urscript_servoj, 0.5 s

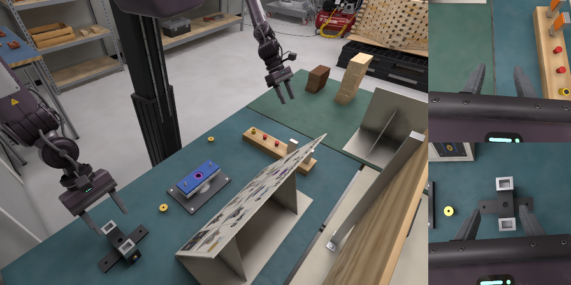R joints 51 97 -129 100 16 -7 -89, 238 -527 917, 46 -5 -89, -12 -99 0, 62. L joints 3 59 -53 107 -2 -30 -121, 442 213 937, 61 -21 -76, -32 -95 0, 46. Torso joints 946. Base. Camera 620 -633 1455, -39 61 -68, 85 53 -2
servoj([0.8842, 1.6856, -2.2530, 1.7478, 0.2767, -0.1197, -1.5527]) # right
rq_move(110) # right
servoj([0.0592, 1.0322, -0.9166, 1.8663, -0.0408, -0.5256, -2.1180]) # left
rq_move(149) # left
set_torso([0.946])
set_base([0.000, 0.000, 0.0000])

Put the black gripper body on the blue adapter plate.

servoj([0.8606, 1.6310, -2.2818, 1.6756, 0.3135, -0.1043, -1.5048]) # right
servoj([0.0502, 1.0327, -0.8890, 1.8503, -0.0187, -0.5753, -2.0464]) # left
